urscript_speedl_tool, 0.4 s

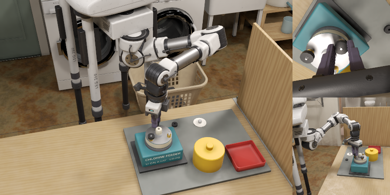R 34 961 991, -1 100 0, 36 1 93, 23. Base. Camera 1110, 0 65 76, 100 0 0

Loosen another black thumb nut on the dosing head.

speedl(in_tool([0.000, 0.001, 0.000, 0.00, 0.02, -2.09]), a=5)
rq_move(232)
set_base([0.000, 0.000, 0.000])
